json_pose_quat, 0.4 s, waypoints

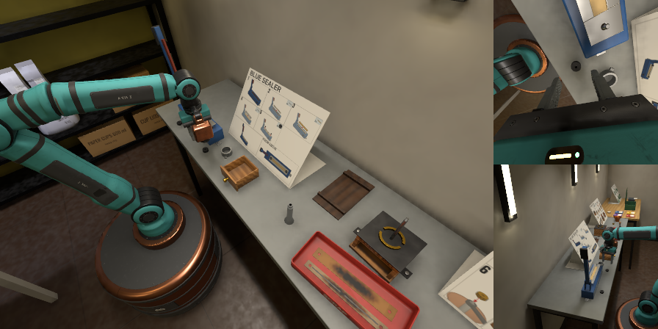R 361 -152 94, 0 1 -100, 87 -50 0, 56. Base. Camera -87 -796 710, 50 46 -74, 60 -80 -9
{"arm": {"position": [0.361, -0.152, 0.094], "rotation": [0.003, -0.865, -0.502, -0.004], "gripper": 0.056}, "base": [0.000, 0.000, 0.000]}

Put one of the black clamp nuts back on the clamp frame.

{"arm": {"position": [0.359, -0.155, 0.085], "rotation": [0.001, -0.866, -0.500, -0.002]}}
